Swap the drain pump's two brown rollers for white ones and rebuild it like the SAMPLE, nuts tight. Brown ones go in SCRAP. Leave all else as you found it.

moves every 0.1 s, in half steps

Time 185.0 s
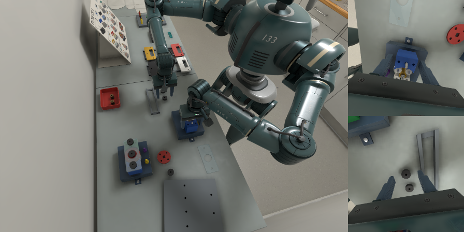C556 R498669395500600499403500475059e484594467 L527658346500600500403500475068e583601297

L500484500
L500468500
L500448500
L496436496
L483444481
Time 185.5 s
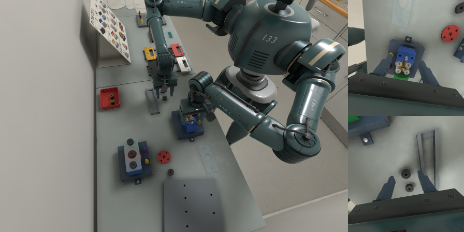C556 R498669395500600499403500475059e484594467 L526648346500600500403500475068e583596296

L465466465
L448490446
L434508432
L430530430
L432548432e477512517
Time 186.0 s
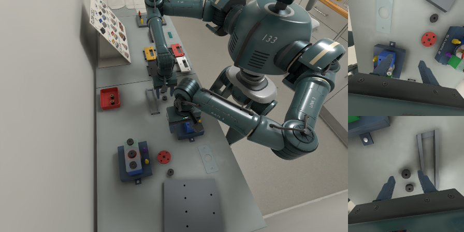C556 R498669395500600499403500475059e484594467 L513646331501600501403501475068e580595299

Re500496498 L438564436
L444572442
L454580452
L461582461
L477568477
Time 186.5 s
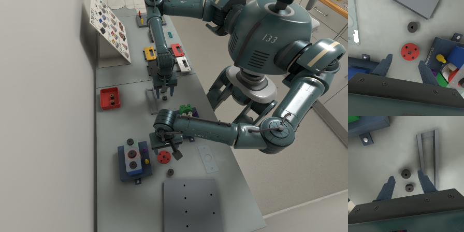C556 R498669395500600499403500475059e484593467 L499664317501600501403501475068e573603305

L490548490
L498524498
hold
hold
hold
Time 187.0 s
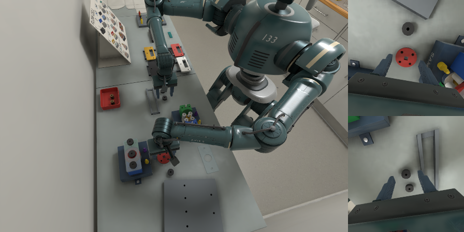C556 R498669395500600499403500475059e484593467 L498670316500600500403500475068e572606307

L498510500
L498518500
L500522500
L500518500
L500512500
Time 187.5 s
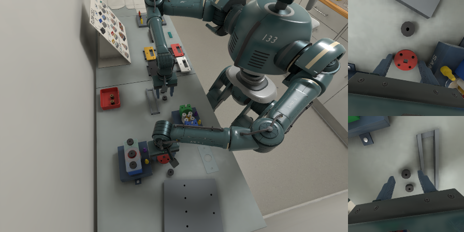C556 R498669395500600499403500475059e484593467 L498675316500600500403500475068e571608308

hold
hold
L500500500500500500460
L500500500500500500460
L500500500500500500460
L500500500500500500490
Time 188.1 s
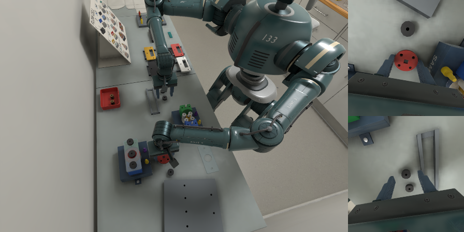C556 R498669395500600499403500475059e484593467 L498675316500600500403500475056e571608308

L500498500500500500490
L500484500500500500490
L502466502500500500490
L506442510
L511424520
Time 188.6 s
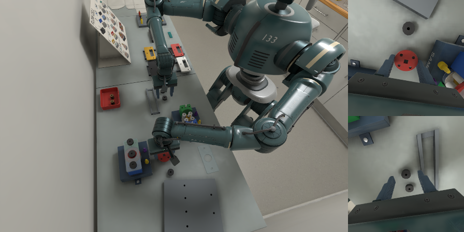C556 R498669395500600499403500475059e484593467 L498668317500600500403500475056e572605306

L525418539e519460477
L538424557500498500500e523460475
L546428568
L548434572
L552446578502498498500
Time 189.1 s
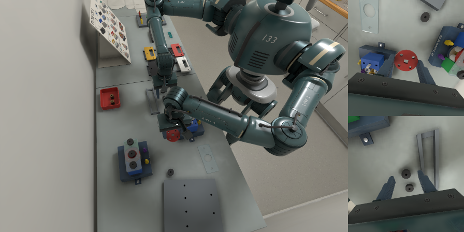C556 R498669395500600499403500475059e484593467 L508648331499600500403499475056e577596301

L555460584
L559476588500498498500e502488498
L557490586500498500500e494490504
L548508572
L534524553
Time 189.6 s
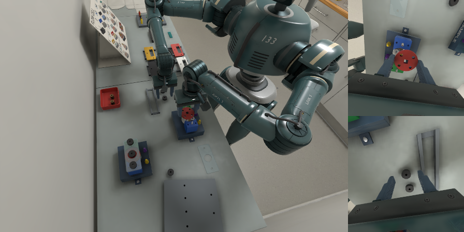C556 R498669395500600499403500475059e484594467 L522643353499600500404499473056e576594301

L517532529
L506536510
L500522502
L498508500
hold
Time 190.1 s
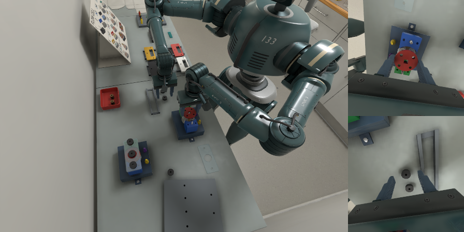C556 R498669395500600499403500475059e484594467 L524650356500600500404500473056e576597302

hold
R500512502500500500475 L500512500500498500500
R500522502 L500524500500496500500
R500528502 L500526500
R500524500 L498520500
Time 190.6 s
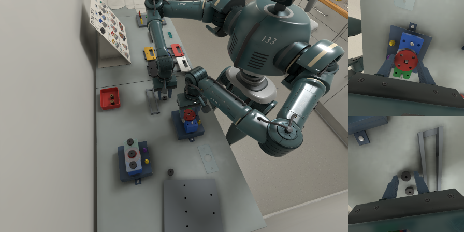C556 R498673395500600499403500475035e484596467 L524654356500600500404500471056e576599302

R500516500 L500516500
L500514502
L500508500
L500504500
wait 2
R500500500500500500466 L500504500500500500510
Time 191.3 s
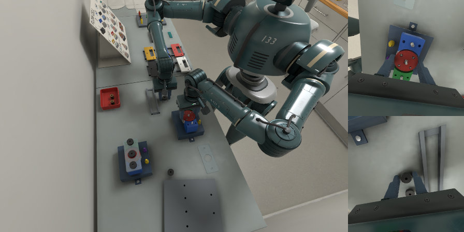C556 R498675395500600499403500475034e484597466 L524656356500600500404500471056e576601302

hold
hold
hold
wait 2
R500492500 L500492500
R500476500 L500476500
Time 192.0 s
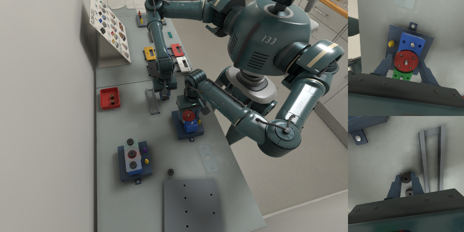C556 R498674395500600499403500475025e484596467 L524656356500600500404500471066e576601302

R502454496 L500456500
R508434488 L500438500
R519422471 L509442482
R534424449 L524462453
R544428433e498460426 L539486423
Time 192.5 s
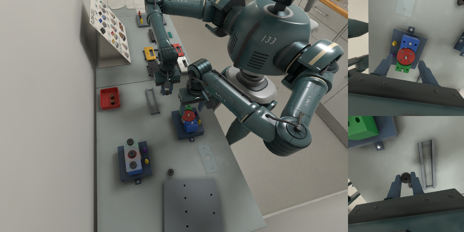C556 R502658389500600499403500475025e484590462 L526643352500600500404500471066e579595299

R548432428 L547502405500502500500
R550440426 L549516404e592504451
R555452422 L547530405500502498500e587508461
R557466418 L545548413500502498500e581516471
R559482414 L541568423
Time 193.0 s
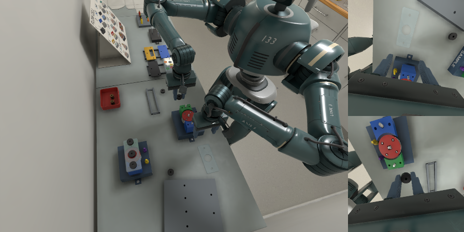C556 R516643370500600500403500475025e486581439 L538649328500600500404500473066e602597288

R553496422 L534580433500502500500
R542516439 L528588445
R525530463 L519578461
R511536484 L511558480
R502530496 L502534494
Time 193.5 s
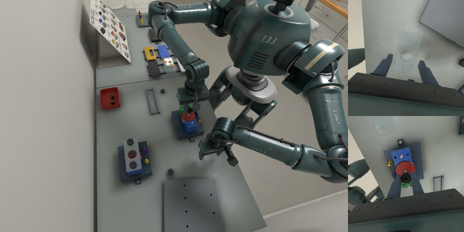C556 R525647356501600500403501475025e491584423 L545669315500600501404500474066e613605286

L500516500
hold
hold
hold
hold
R500506500
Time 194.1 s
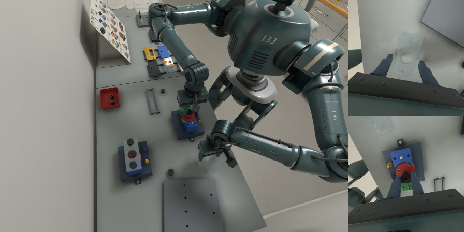C556 R525649356501600499403501475025e491585423 L545671315500600500404500474066e613606286

R502514500
R502520502
R500520502
R500514500
hold
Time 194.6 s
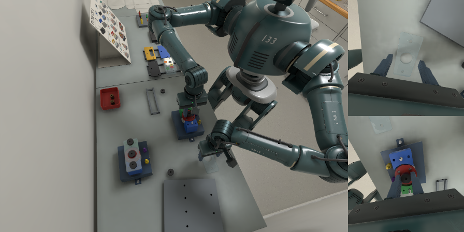C556 R526653356501600499403501475025e491587423 L545671315500600500404500474066e613606286

hold
R500502502500500500510
hold
R500502500
hold
R504498510
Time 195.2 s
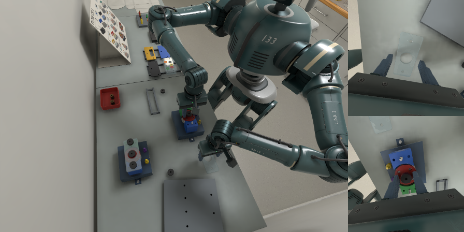C556 R526653356501600499403501475035e491587423 L545671315500600500404500474066e613606286

R507496532500496500500
R517496541500494500500
R535498533500492500500
R548498510500492498500
R541500483500492500500
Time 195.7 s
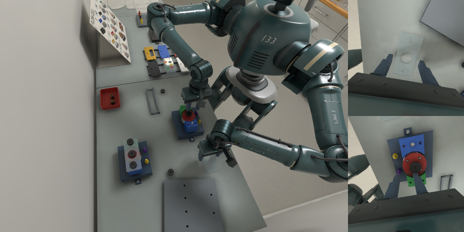C556 R531653363500600499404500470035e490586426 L545671315500600500404500474066e613606286

R527500463500492498500
R514500448500490500500
R496500452500492500500
R471500463498492500500
R454500485498492500500
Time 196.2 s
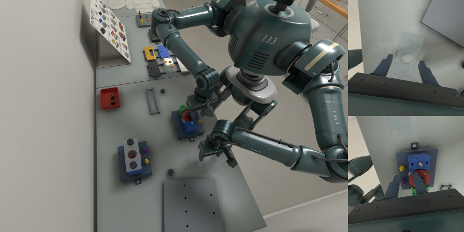C556 R534653353501600500407501463035e494587417 L545671315500600500404500474066e613606286

R456500513500492502500
R461500537502494502500
R472500557502494502500
R496498554500494500500
R521500541502492500500
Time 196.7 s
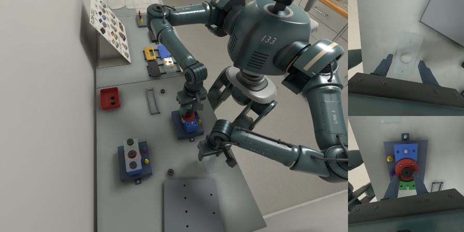C556 R525653361500600498409500457035e489587427 L544671315500600500404500474066e613606286

R541500521502492498500
R546500497502492498500
R539500475500492500500
R531500455498490500500e524496453
R510500452498492500500
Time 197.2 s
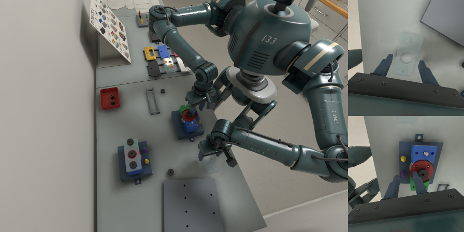C556 R535653360500600500413500451034e492586421 L545671315500600500404500474066e613606286

R483500459500492500500
R463498475500492500500
R454498497500492500500
R453500521500494502500
R457500545502494502500
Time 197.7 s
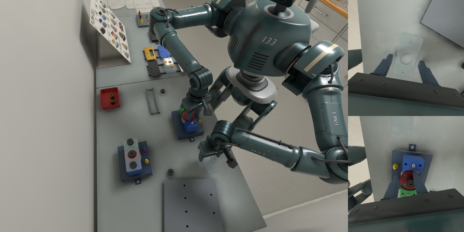C556 R528653354501600499417500445035e492587421 L545671315500600501404500473066e613606286

R480498553502494500500
R507498546500494500500
R531500535502492500500
R548500516500490500500
R548498492500490500500
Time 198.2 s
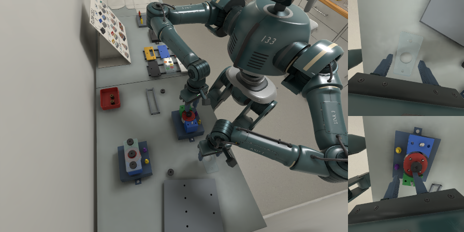C556 R529653365500600500420500440034e489586428 L545671315500600500404500474066e613606286

R553498470500490498500
R535500457500492498500
R506502452500492500500
R475500457500492500500
R455500469500492500500
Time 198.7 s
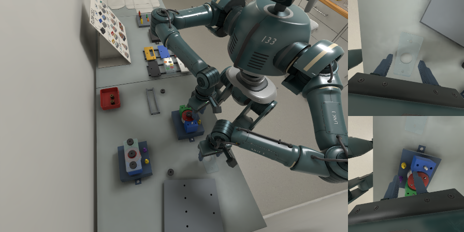C556 R534653355500600500425500434035e494587418 L545671315500600500404500474066e613606286

R450500492
R460500515498498500500
R475500523498474500500
R490500514500434500500
R498500504500402500500
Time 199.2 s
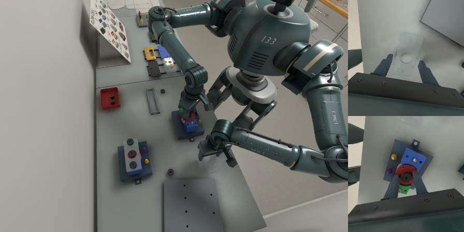C556 R526653356501600499443500418035e491588423 L545671315500600500404500474066e613606286

R500500498500392500500
R500500500500390500500
R500500500500390502500e502496496
R500500500500388502500
R500500500502390500500
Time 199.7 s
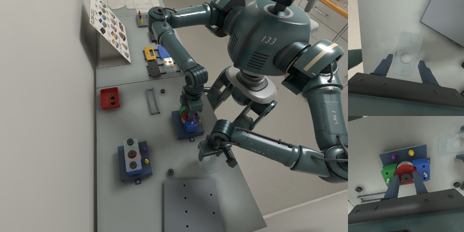C556 R526653356500600499538499407035e491588423 L545671315500600500404500474066e613606286

R500500500502414500500
R500500500500456500500
hold
hold
R500500500500500500466 L500500500500500500497
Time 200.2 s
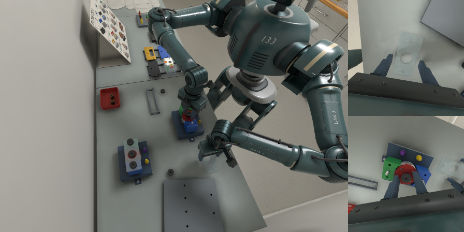C556 R526653356501600499570499429035e491589423 L545671315500600500404500474066e613606286

hold
hold
hold
R500500500500508500500
R500500500500544500500 L500506500
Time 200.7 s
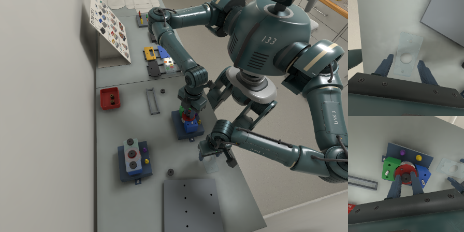C556 R526653356501600499569499428024e491589423 L545671315500600500404500474063e613606286

R500500500500584500500 L500514500500502500500
R500500500500604500500 L500520500
R500500500500606500500 L500518500
R500500500500606500500e502494496 L498510500
R500500500500608500500
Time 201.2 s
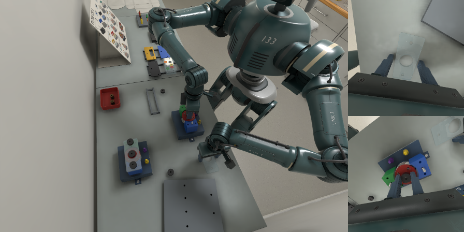C556 R526653356500600500490500401024e491588423 L545675315500600500403500474063e613607286

R500500500500608500500 L500500500
R500500500500608500500
R500500500500608500500e500490502
R500500500498608500500
R500500502498608500500
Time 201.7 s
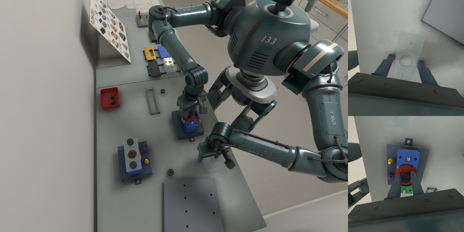C556 R526653356501600500412500453024e491587423 L545675315500600500403500474063e613608286

R500500502500608500500
R500500502500608500500
R500500502500608500500
R500500502500608500500
R502500502500608500500e502488498
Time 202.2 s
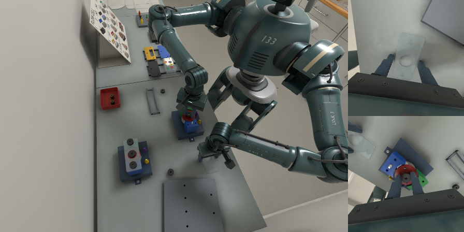C556 R526653356501600500412501547024e491586423 L545675315500600500403500474063e613607286

R502498500500608500500
R502498500500608500500
R502498500500608500500
R502498500498608500500
R502498500498608500500
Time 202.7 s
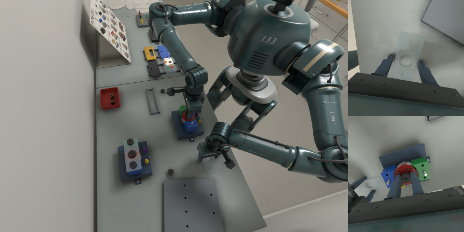C556 R526653356500600500489500599024e492584422 L545675315500600500403500474063e613607286

R502498500498602500500
R502498500498566500500
R502498500498528500500
hold
hold
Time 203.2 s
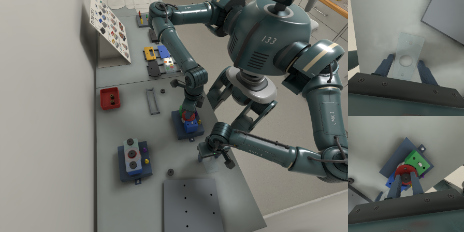C556 R526653356501600500535500594024e492583422 L545675315500600500403500474063e613607286

hold
hold
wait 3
R502498500498502500510 L502500500500500500460
Re502490500 L502500500500500500460
L502500502500500500460e500492498
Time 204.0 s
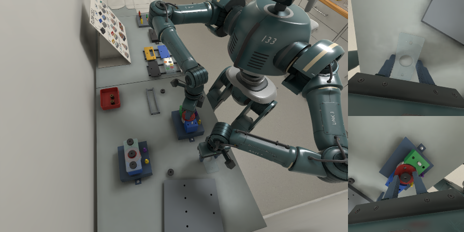C556 R526653356501600499536500593034e492583422 L545675315500600500403500474053e613607286

R498500500500502500500 L500500500500500500490e500492498
R498492500 L498492500500500500490
R500476500 L500476500500500500490
R496458506500492500500 L498452504
R489450518500478500500 L496428508
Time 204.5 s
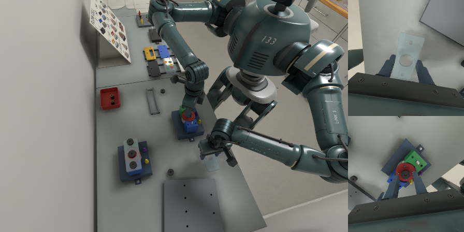C556 R525647357501600500533500594034e492580423 L545668316500600500403500474052e613605286

R479460537500458500500 L489412520
R468484557500438500500 L481406535
R460500567500424500500 L472412553
R458508571500418500500 L466424567
R460512571500418500500 L461442577e425470522
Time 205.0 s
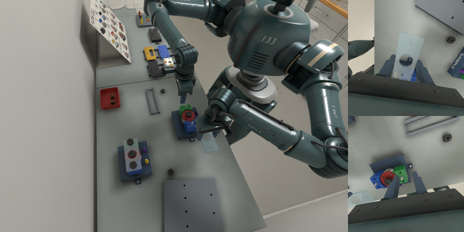C556 R516644372501600499472501596034e486579440 L538645328500600500403500475052e603597287

R460518569500418500500 L455464587e415476531
R460524567502418500500 L453480595
R462530565502418500500 L453488597
R464534565500418500500 L457496587
R464538563500418500500 L464508571
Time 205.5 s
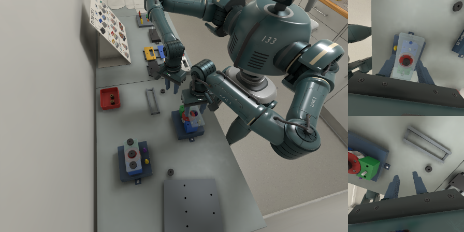C556 R505652390501600499415501552034e484585460 L527641352501600500403501475052e581593298

R464538563500418500500 L476522547
R464538563500418500500 L489532522
R464542561500420500500 L498528506
R466550557500424500500e514514556
R475552545500440500500 Le500496500
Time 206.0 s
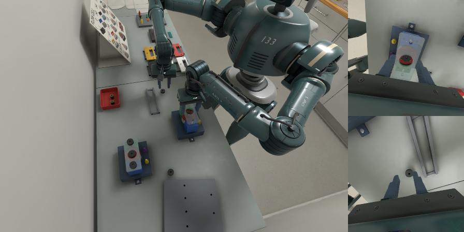C556 R496664405501600499401501485034e486590478 L524647357500600500403500474052e576597302

R485546526500466500500 L500500500
R496532508
hold
hold
R498498500500500502500
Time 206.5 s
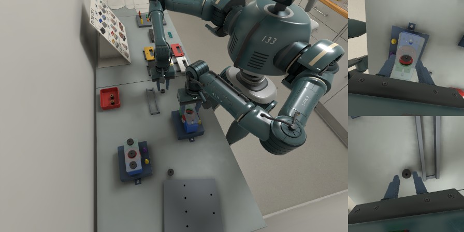C556 R495669407501600500403501475034e487592480 L524647357500600501403500475052e576596302

hold
R500500500
R500506500 L500502498
R498518500 L498506498498502502500
R498526500 L498514498
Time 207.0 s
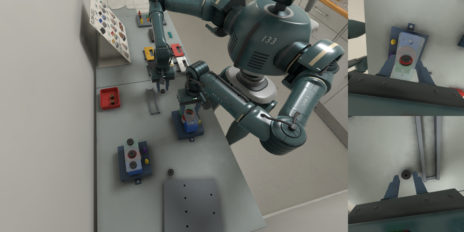C556 R494671407500600500403500475034e487593479 L524648356499600500403499475052e576596302

R500528500 L498520500
R500522500 L500522502
L500522504
L500516500
L500508496
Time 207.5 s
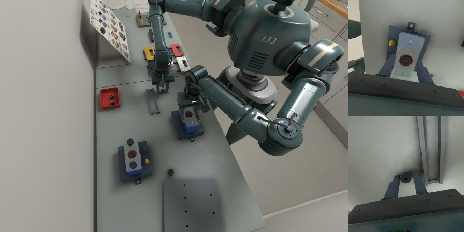C556 R494675407500600499403500475034e486595479 L524652356499600500403499475052e576599302

hold
L498500498
L498498500
L502498500
L502500502
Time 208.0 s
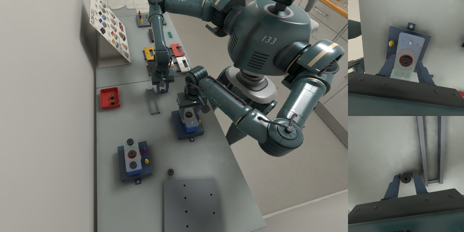C556 R494675407500600499403500475034e486595479 L524653356499600500403499475052e576599302

L500504500
hold
hold
hold
R500500500500498500466 L500504500500500500510
hold
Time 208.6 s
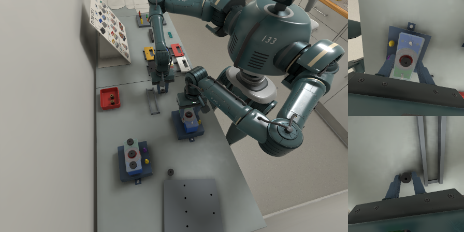C556 R495675407500600499403500475026e486595479 L524653356500600500403500475059e576599302

hold
hold
R500492500 L500490500
R500478500 L500476500
R504456494 L498460496
